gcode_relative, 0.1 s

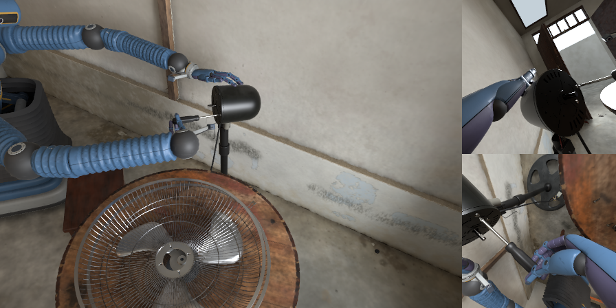R 872 -586 845, -1 100 4, 0 4 -100, 21, tips 14 26 144, 24 62 143, 7 62 143, -11 46 135. L 1056 -465 816, 32 -69 -65, -65 34 -68, 15, tips 62 -120 84, 30 -147 125, -12 -153 129, -20 -142 126. Camera 765 -1476 1616, 23 65 -73, 96 -29 5

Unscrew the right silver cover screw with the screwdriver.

T1 G91 G1 X1.9 Y-0.7 Z-0.3 A0.0 B0.0 C0.0 S6.0
T2 G91 G1 X-0.1 Y-0.2 Z0.0 A0.0 B0.0 C0.0 S0.2
